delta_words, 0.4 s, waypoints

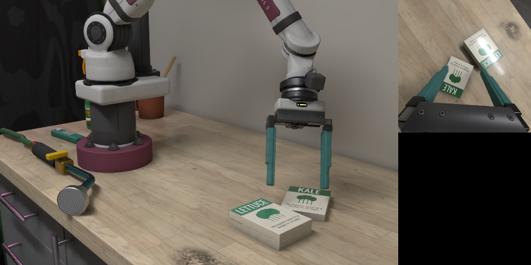R 165 292 729, -7 89 -45, -100 -7 2, 80. Camera 1258, 0 27 96, 100 1 0

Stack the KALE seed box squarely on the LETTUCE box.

R right 24 down 4 away 25 tipnear 17 cw 18 tipright 1
